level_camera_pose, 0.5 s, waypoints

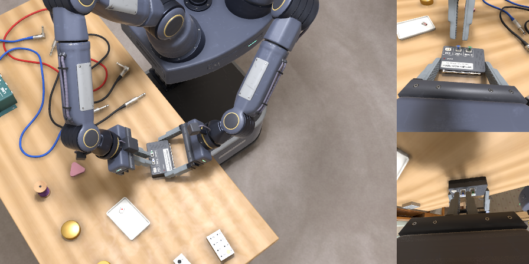R -101 1224 533, 60 79 10, -16 -1 99, 13. L -47 1258 556, -80 57 -16, -19 0 98, 95. Camera 1280, 3 89 45, 100 -3 0
R475806383560579510484499599013 L488815389420557484481500598095

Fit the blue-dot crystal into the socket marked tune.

R466789381560579510484499599013 L488815389420558484481500598085
